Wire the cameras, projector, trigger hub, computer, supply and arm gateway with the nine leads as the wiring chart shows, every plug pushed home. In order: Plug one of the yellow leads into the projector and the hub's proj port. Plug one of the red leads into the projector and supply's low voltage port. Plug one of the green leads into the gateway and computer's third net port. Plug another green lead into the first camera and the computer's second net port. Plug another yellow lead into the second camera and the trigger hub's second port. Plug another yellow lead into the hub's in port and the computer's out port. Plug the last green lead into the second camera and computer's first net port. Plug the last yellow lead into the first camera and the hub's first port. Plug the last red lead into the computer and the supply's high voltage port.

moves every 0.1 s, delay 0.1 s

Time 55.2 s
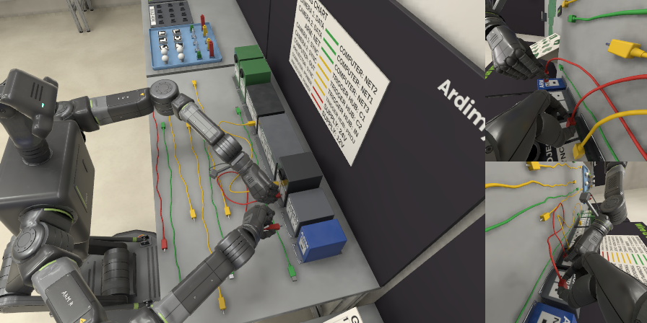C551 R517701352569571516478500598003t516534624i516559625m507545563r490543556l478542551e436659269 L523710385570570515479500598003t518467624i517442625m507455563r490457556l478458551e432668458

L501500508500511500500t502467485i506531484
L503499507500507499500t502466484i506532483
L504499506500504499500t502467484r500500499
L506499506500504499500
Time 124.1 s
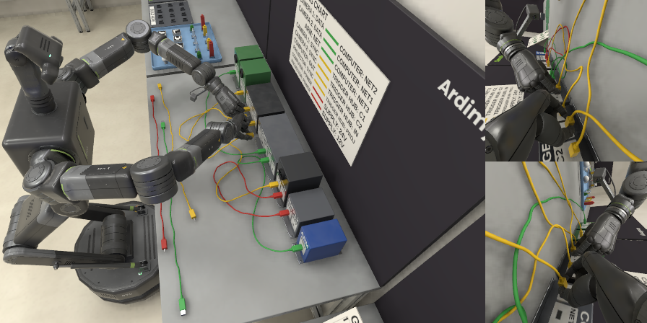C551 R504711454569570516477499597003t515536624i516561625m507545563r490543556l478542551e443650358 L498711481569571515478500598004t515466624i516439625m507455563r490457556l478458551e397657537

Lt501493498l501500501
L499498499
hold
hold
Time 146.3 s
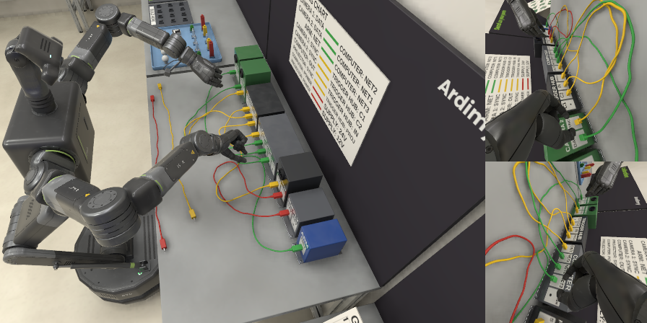C551 R498695413570571490511503599010t515529624i515565625m506544571r490540563l479540557e428641329 L473695514558571540447496584010t515471625i515435626m507457571r490460565l478461558e367649555

R492493447500513500500m500500502r500500502 L478492472500484499500m500500502l501500501
R492493447500514500500m500500502r500500502 L479493472499484499500m500500502
R493495450500515500500r500500502 L479495473499483499500m500500502
R494495454500515500500m500500501 L482495476499483500500
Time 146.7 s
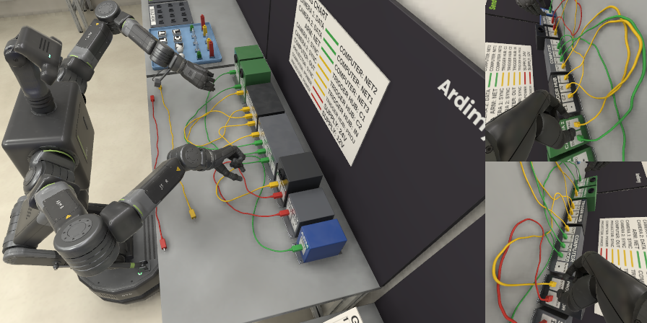C551 R495693392567571478528503596010t515529624i515565625m506544573r490540565l479539559e418645315 L464693504549571551430497572010t515471625i515435626m506457573r490460566l479460559e369645553

R496496463500515500500 L485496480500483500500
R497497474500512500500e492510491 L489497486500486500500
R498498487e497509495
hold
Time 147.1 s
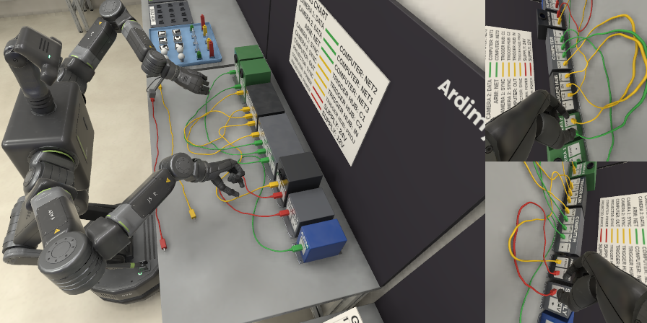C551 R494692379562571467544502590010t515529624i515565625m506544574r490540566l479539559e412650308 L459692497538571559417497556010t515471625i515435626m506457574r490460566l479460559e377641547

hold
hold
hold
hold
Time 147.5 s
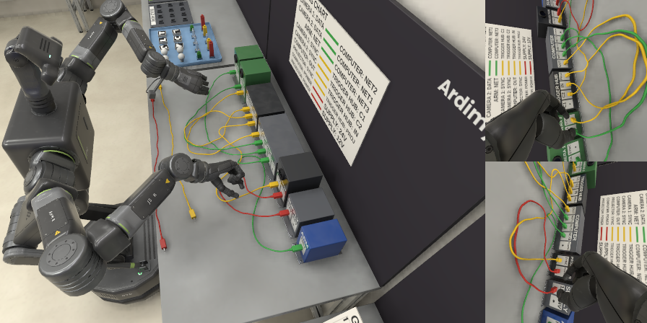C551 R494692378562571467545503589010t515529624i515565625m506544574r490540566l479539559e411651307 L459692497538571560417497556010t515471625i515435626m506457574r490460566l479460559e378640546

R499498501
L499500501
hold
R499499501
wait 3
B500506500
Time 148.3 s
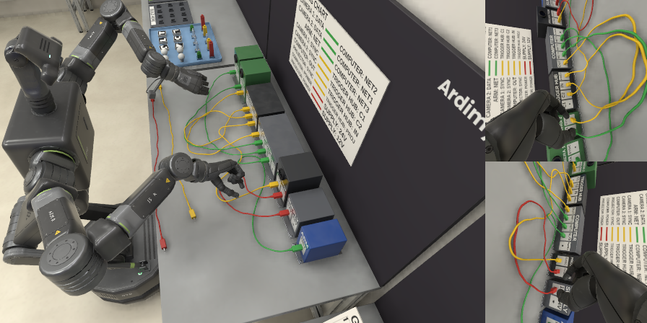C551 R494692379562571467545503589010t515529624i515565625m506544574r490540566l479539559e412651308 L459692497538571560417497556010t515471625i515435626m506457574r490460566l479460559e378640547

B499517500
B498530500
B497542500
B497553500
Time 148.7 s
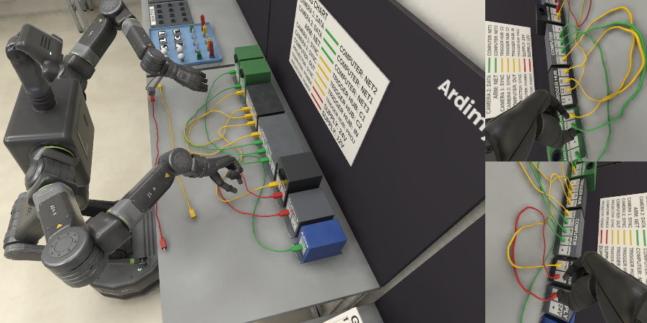C551 R492692386562571467545502589010t515529624i515565625m506544574r490540566l479539559e410651314 L457692504537571560417497556010t515471625i515435626m506457574r490460566l479460559e376641553

R498498502 B497561500
L499499501 B496565500
B496567500
B496566500
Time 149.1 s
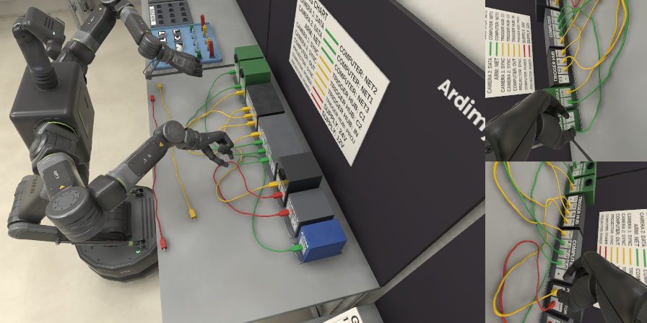C551 R485692411562571467545503589010t515529624i515565625m506544574r490540566l479539559e404651336 L450692530538571560417497556010t515471625i515435626m506457574r490460566l479460559e369641575

B496562500
B497555500
B498546500
B498535500
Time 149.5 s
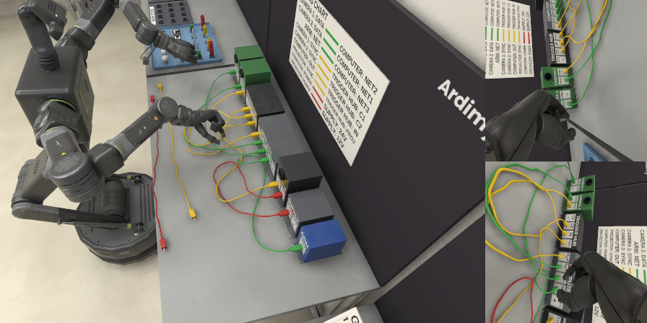C551 R477691435562571466545503589010t515529624i515565625m506544574r490540566l479539559e396651360 L442692553538571559417497556010t515471625i515435626m506457574r490460566l479460559e362640599

B498522500
hold
hold
R500499498500500500500
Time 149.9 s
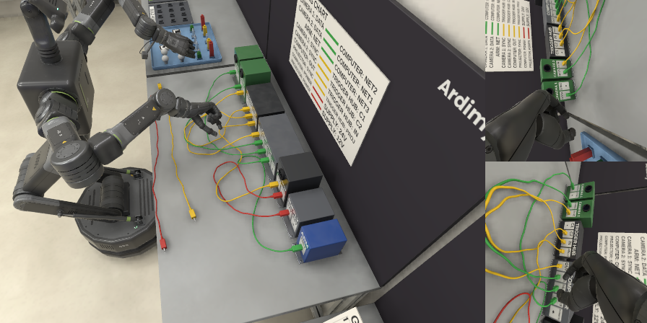C551 R475691442562571466545503589010t515529624i515565625m506544574r490540566l479539559e393651370 L440692561538571559417497556010t515471625i515435626m506457574r490460566l479460559e360640609

hold
R498498503
hold
hold
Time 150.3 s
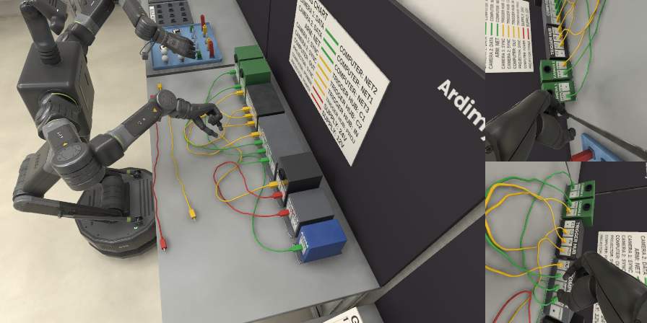C551 R476692441562571466545503589010t515529624i515565625m506544574r490540566l479539559e394651370 L441692560538571560417497556010t515471625i515435626m506457574r490460566l479460559e359641609

hold
R499499498 L498499499
R496500490500502500500 L493500497500498500500
R493501480500504500500 L487501495500495500500
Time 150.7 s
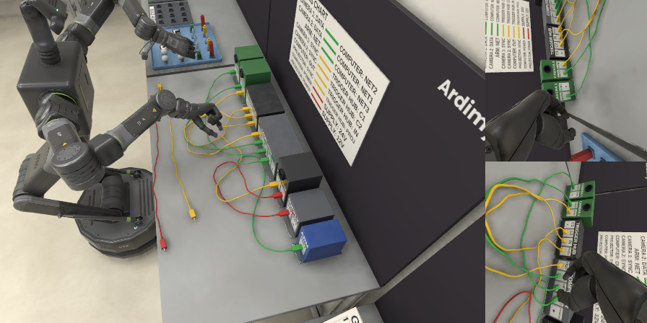C551 R475692441562571466545503589010t515529624i515565625m506544574r490540566l479539559e393651370 L440692560537571560417497556010t515471625i515435626m506457574r490460566l479460559e359641609

R489502467500507500500 L479502491500492500500
R487503457500509499500 L474503488500490499500
R485505451500510499500 L471505486500488499500
R484506448500511500500 L470506485500487499500e518488481
